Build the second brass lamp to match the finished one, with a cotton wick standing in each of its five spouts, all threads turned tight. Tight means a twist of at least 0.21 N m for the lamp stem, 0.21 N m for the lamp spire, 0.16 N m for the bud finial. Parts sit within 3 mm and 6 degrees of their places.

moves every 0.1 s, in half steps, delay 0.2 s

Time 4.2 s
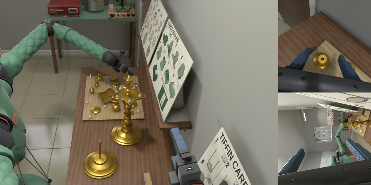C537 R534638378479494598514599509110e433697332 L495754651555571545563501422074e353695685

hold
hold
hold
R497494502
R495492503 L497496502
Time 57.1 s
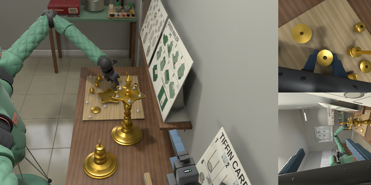C537 R533638377479493598514599510110e432698331 L473760623528591532576500435035e360674677

L479446408500510500500e537460468
L480452407500512500500e540464466
L481452404500512500500e544462464
L480452402498512501500e548462459
L482454401498514501500e549464458
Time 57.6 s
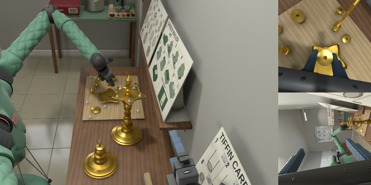C537 R533638377479493598514599510110e432698331 L469747600530590530570500429035e365665671

L483456400500516500500e552466454
L485458399500516500500e552466452
L488460400500516500500e554466446
L490460399500516500500e554466443
L491462398497518499500e555468441
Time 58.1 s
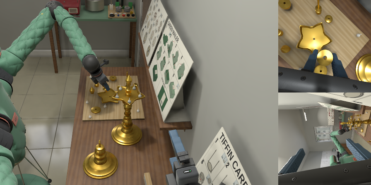C537 R533638377479493598514599510110e432698331 L464735570534591525559500419035e378652657

L494462394497518499500e557470437
L496466397500518500500e560474433
L497470396500518500500e561478427
L500470392500518500500e560478426
L499474395497516499500e559482424
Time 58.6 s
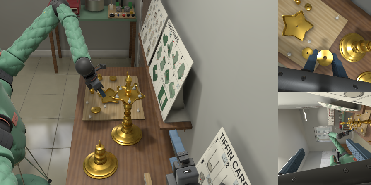C537 R533638377479493598514599510110e432698331 L463726542538591519545500411035e391643640

L502476396497516499500e558486422
L504476392500518500500e560490419
L507480393500516500500e559494412
L507482393499516498500e556494412
L509484392499514498500e555498410
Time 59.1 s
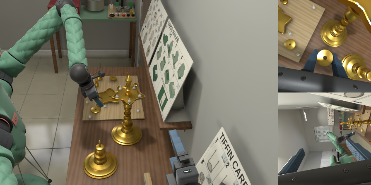C537 R533638377479493598514599510110e432698331 L464720516540591514532500405035e402638624

L510486393499514498500e555502406
L511492395500512500500e552506405
L511496392500512500500e552510400
L512506397499510498500e548516403
L512514404497508499500e544520407
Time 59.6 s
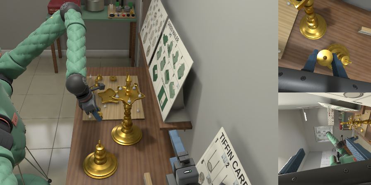C537 R533638377479493598514599510110e432698331 L467717486541591509520501402035e414636601

L507526428497506499500
L503532456499504498500
L501520483
L498504497
hold
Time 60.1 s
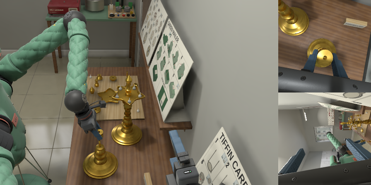C537 R533638377479493598514599510110e432698331 L471723464541591506513500401035e423639581

hold
L497510502
L498520504
L498522504
L498516504
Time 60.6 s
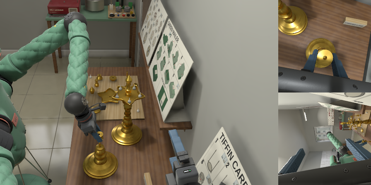C537 R533638377479493598514598510110e432698331 L471725464542591505513500401035e424640580

L497508502
hold
hold
hold
L498516501e512512485
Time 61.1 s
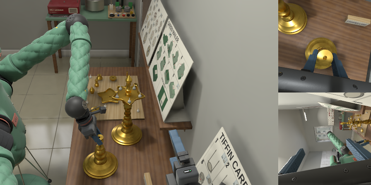C537 R533638377479493598514599510110e432698331 L471729464542591505513500401035e426642580

L498536501e517520482
L497536502e518524484
L497526502e516522488
L497514502e514516489
L496506500e512514488
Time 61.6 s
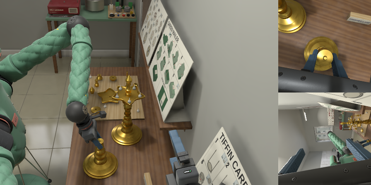C537 R533638377479493598514599510110e432698331 L471736464542591505513500401035e427644579

Le510512489
L498498501
hold
hold
L498498501500500500514
hold
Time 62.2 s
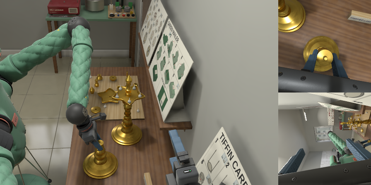C537 R533638377479493598514599510110e432698331 L471738464542591505513500401035e428645579

hold
hold
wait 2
L471480502
L445460506500498500500
L426444524499488505500e474466516
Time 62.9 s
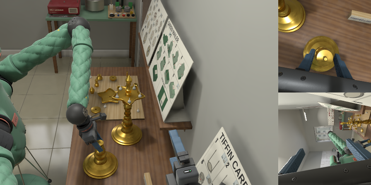C537 R533638377479493598514599510110e432698331 L470738464542591505513500401049e427644579

L420438549497476511500e467466534
L437444585496462516500e466478563
L460456616494452520496e467494588
L484470631490442522500e467506602
L496482636489434521493e466516605
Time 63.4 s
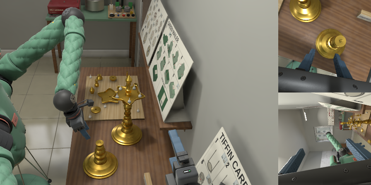C537 R533638377479493598514598510110e432698331 L453724477532594511533499406049e417635594

L503488632488428519500e463520600
L505492628486424516497e457520599
L508494624486424511500e451518593
L510496620486424508497e449516585
L512498615490422506500e447512575
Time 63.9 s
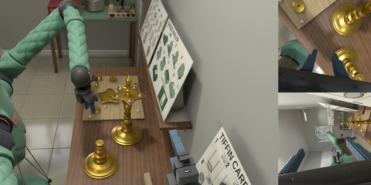C537 R533638377479493598514599510110e432698331 L453721508510599512579499439039e406638618

L512500612492424502497e447508563
L513500614496422500500e444506558
L513498614497422499497e447504551
L513500609498424501500e452504544
L514502611500424500500e454502535
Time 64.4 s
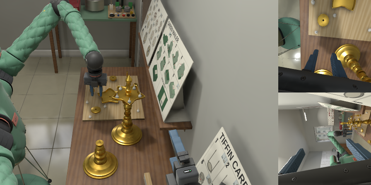C537 R533638377479493598514599510110e432698331 L457721543500600505599500514030e384640644

L517506616502422499500e454502533
L516506614502424499500e461504528
L521506619500422500500e465506526
L525508621500424500497e470510523
L534510625502424499500e483528529
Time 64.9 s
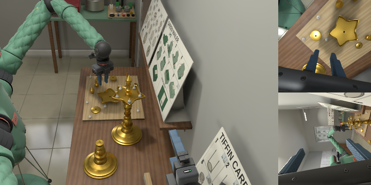C537 R533638377479493598514599510110e432698331 L462723573497600503565500576030e369640654

L545516620501428497497e499550536
L562524612501434497500e519558531
L576530601501442497500e539562521
L585534577501452495500
L585540558501460495500
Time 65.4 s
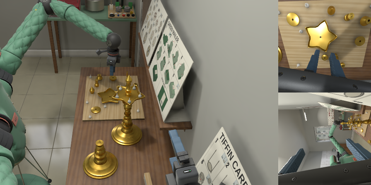C537 R533638377479494598514599510110e432698331 L475728605497600500503500600027e367652663

L567538534501474495500
L541536517502488496500e549518484
L519522507e534508486
hold
hold
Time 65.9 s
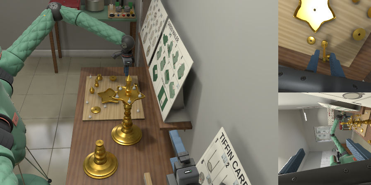C537 R533638377479493598514599510110e432698331 L493739617499600500476500597027e376658662

hold
hold
hold
L498516501
L498534501500498500500
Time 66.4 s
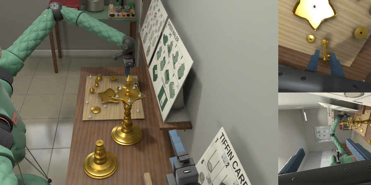C537 R533638377479493598514599510110e432698330 L493739617500600500477500597027e377658662

L498542501e523538507
L498534501e522550513
L498518501
hold
L496498500
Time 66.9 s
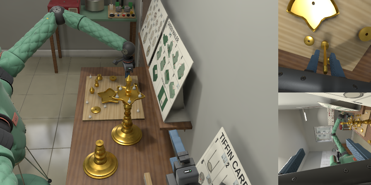C537 R533638377479494598514599510110e432698331 L494748617500600500476500597027e379665664

L497498502499500498473
hold
hold
hold
hold
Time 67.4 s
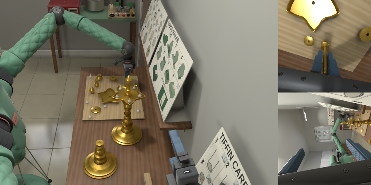C537 R533638377479493598514599510110e432698331 L493748617500600500476500597008e378665665

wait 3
L496470490
L495440477500498500500
L491422454500494500500e515466474
L485420434500490500500e517456466
L480426418500486500500e519456462
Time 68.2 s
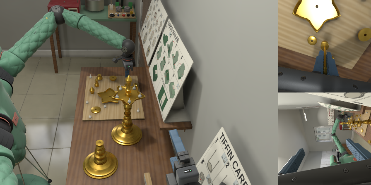C537 R533638377479493598514599510110e432698330 L493738612500600500474500597008e378661663

L477438416500482500500e522462463
L476444414500480500500e521460461
L471446410498478501500e521456457
L469450411500476500500e520458455
L468450409500474500500e520458453
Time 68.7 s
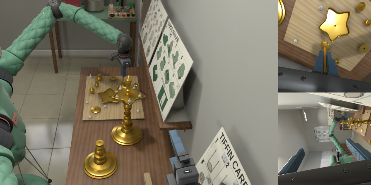C537 R533638377479493598514599510110e432698331 L488723591500600500460500592008e379650656

L467452408499472498500e519456451
L467454408499472498500e520454448
L467454408500470500500e519454444
L464452407498468501500e519454439
L464454407498468501500e515454437
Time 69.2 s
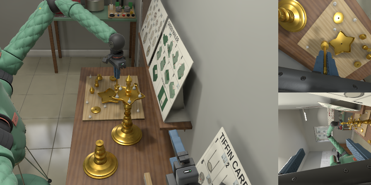C537 R533638377479493598514599510110e432698331 L480711565501600500438500579008e380637644

L464456407500468500500e515452432
L464456407500468500500e515452428
L467458408499468498500e513454426
L469460407499468498500e514456423
L469462404500470500500e514458416
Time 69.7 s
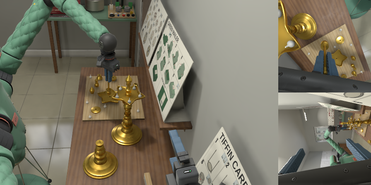C537 R533638377479493598514599510110e432698331 L471700540500600500418500557008e380623628

L475462401500470500500e517460410
L479466400500470500500e522470414
L483470400499472498500e542492430
L487474398499472498500e547496427
L495480400500474500500e539490411
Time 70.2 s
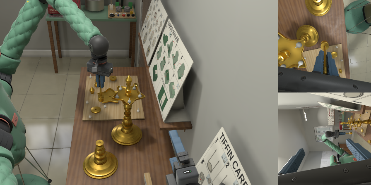C537 R533638377479493598514598510110e432698331 L465691513500600501405500531008e381611608

L499482395500476500500e534486395
L503490393499478498500e534490395
L508496394499480498500e538498393
L514504400500482500500e541506395
L517508405498484501500e542514397
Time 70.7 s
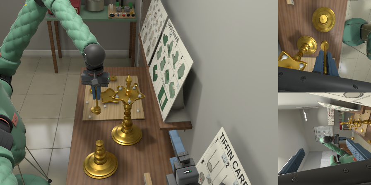C537 R533638377479493598514598510110e432698331 L465688481500600501400500506008e389606580

L515514425499488498500
L511516449499494498500
L505508474
hold
hold
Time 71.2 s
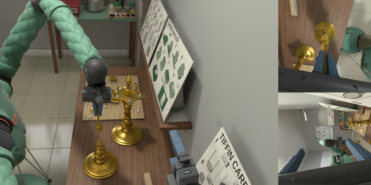C537 R533638377479493598514599510110e432698331 L469692463500600501400500497008e395608564

hold
L497522502
L497548502e527518483
L498558504500498500500e528520481
L498556504e529520482
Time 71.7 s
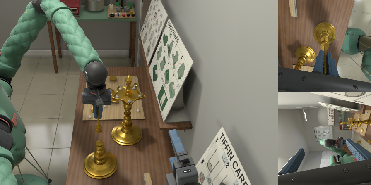C537 R533638377479493598514599510110e432698331 L469697463500600500400500498008e396609563

L496542505e527520486
L495526503e522516486
L497516502
L497514502
hold
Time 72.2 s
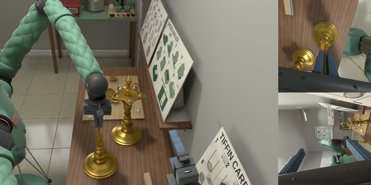C537 R533638377479493598514599510110e432698331 L469708464500600500400500497008e399611562

hold
hold
hold
L497502502
L498506501500508500500
L498504501500546500500e541534510
